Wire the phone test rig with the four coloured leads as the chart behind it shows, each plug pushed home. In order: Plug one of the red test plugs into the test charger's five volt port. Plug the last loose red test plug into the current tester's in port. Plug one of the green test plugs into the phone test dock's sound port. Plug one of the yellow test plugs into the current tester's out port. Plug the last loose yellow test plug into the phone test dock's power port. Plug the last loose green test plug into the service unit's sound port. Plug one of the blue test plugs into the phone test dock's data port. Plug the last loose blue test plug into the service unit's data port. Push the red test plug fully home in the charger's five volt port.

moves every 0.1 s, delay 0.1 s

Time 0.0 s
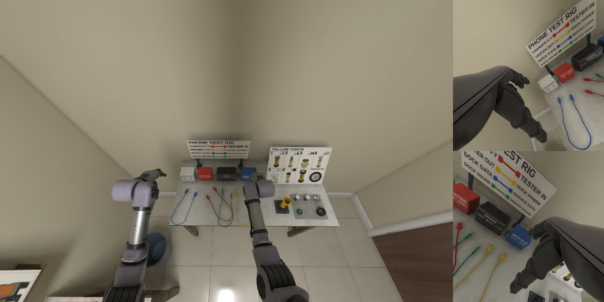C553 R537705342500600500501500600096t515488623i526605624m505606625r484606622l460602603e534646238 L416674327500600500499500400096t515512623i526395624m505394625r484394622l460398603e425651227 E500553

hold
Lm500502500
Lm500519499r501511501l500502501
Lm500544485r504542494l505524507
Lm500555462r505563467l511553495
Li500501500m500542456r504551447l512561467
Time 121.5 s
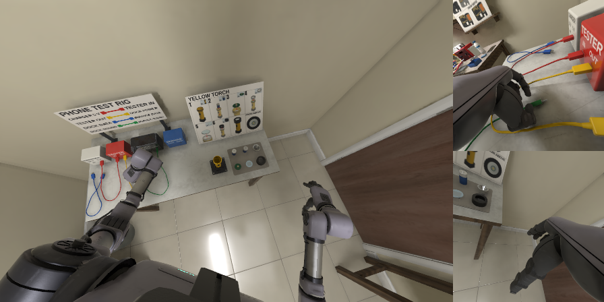C569 R590683265500600500529500596096t515488623i526605624m505606625r484606622l460602603e556645166 L366712298485598512575503566006t515469608i522439610m505456574r489460566l473462559e398642231 E517569

hold
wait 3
L499503499500502500500
L499505499500505500500
L499507499500506500500
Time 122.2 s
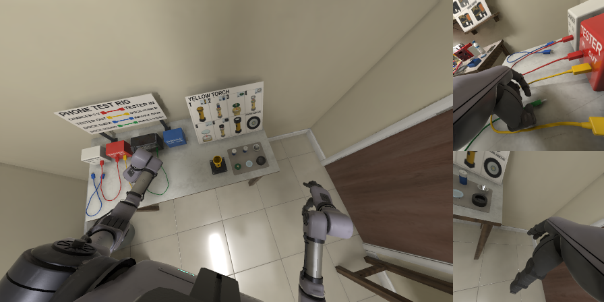C569 R590683265500600500529500596096t515488623i526605624m505606625r484606622l460602603e556645166 L366713298486598513576503565006t515469608i522439610m505456574r489460566l473462559e398642231 E517569

L499508499500506500500
L499510499501504500500
L499511499
L500507500
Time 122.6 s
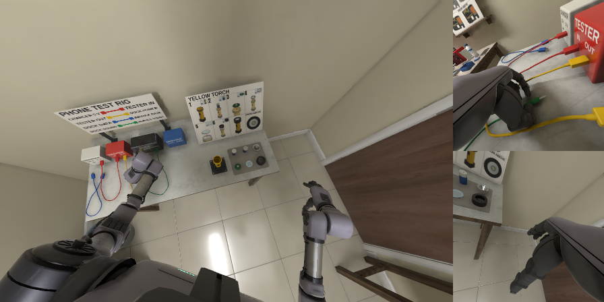C569 R590683265500600500529500596096t515488623i526605624m505606625r484606622l460602603e556645166 L366716298487598514580503559006t515469608i522439610m505456574r489460566l473462559e398642230 E517569

hold
L500502500t500498501i499504500
Lt500496501i499505500
hold
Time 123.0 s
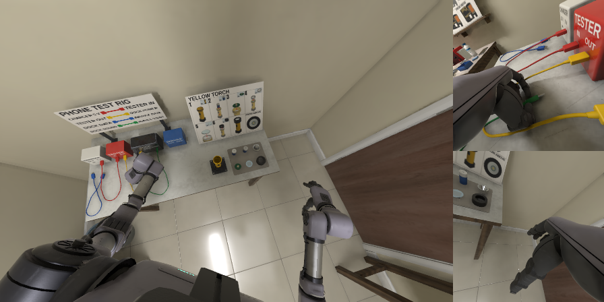C569 R590684265500600500529500596096t515488623i526605624m505606625r484606622l460602603e556645166 L366717298486598515581502559004t515467607i522441610m505456574r489460566l473462559e399643230 E517569

Li500505500
Lt501500500i500503499
Lt501493497i499508495m500500497r500500498l500500498
Lt503486493i499513490r500500497
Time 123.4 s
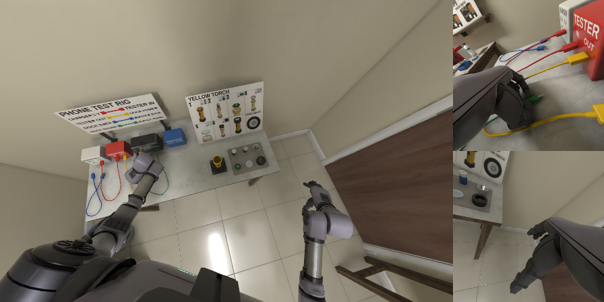C569 R590684265500600500529500596096t515488623i526605624m505606625r484606622l460602603e556645166 L365717298486598515581502559000t515465608i522444610m505456574r489460566l473462559e399643230 E517569

Lt503484492i499514490m500500497l500500497
Lt503484493i499514491m500500497r500500497
Lm500500497r500500497l500500498
L500496499m500500497l500500498
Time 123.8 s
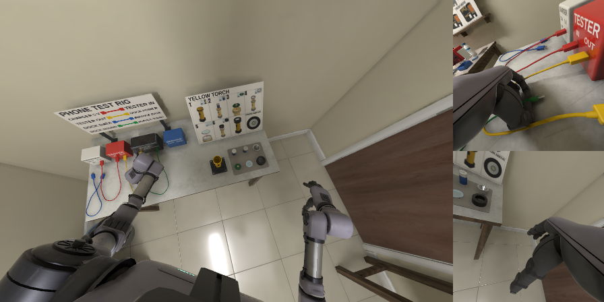C569 R590683265500600500529500596096t515488623i526605624m505606625r484606622l460602603e556645166 L365717298486598515581502559000t515463606i522446608m505456571r489460563l473462557e399643230 E517569

L500486499i499515491m500500497r500500497l500500498
L501473500t504487493i499514491m500500497l500500498
L502463502t504490495i499512493m500500497r500499497l500499498
L514465506500501499500t504488493i499513491m500500497r500499497l500499498
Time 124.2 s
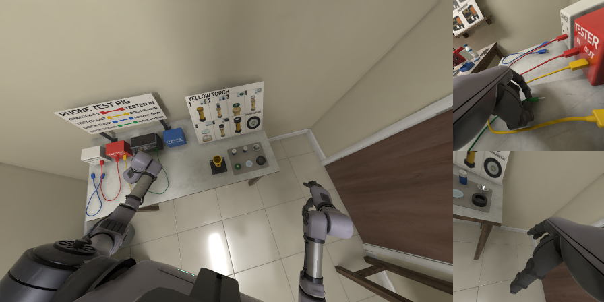C569 R590683265500600500529500596096t515488623i526605624m505606625r484606622l460602603e556645166 L366711298486598515581502559000t514463607i522446609m505456567r489460559l473462554e396641228 E517569

L530476512500502499500t504486492i499514490m500500497l500499498
L545489518500503499500t504485491i499515489m500499498r500499498
L552496521500503499500l500499499
L551499521500503499500r500498499
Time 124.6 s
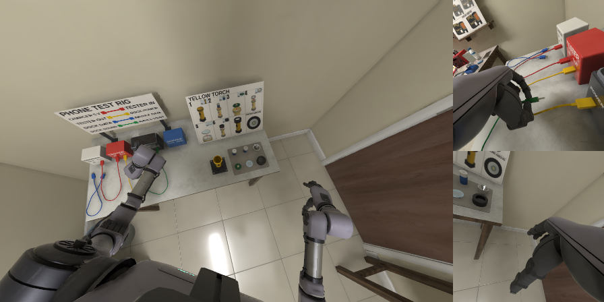C569 R596684263500600500529500596096t515488623i526605624m505606625r484606622l460602603e563645164 L386701301488598515582501557000t514463607i522446609m505455563r488458556l473461552e412645228 E517569

L550500520501503499500t504489495i499511493l500499499
L550501520501503499500t504494497i500507496m500500499l500499499
L550501520501503499500t504495497
L548502520501503499500
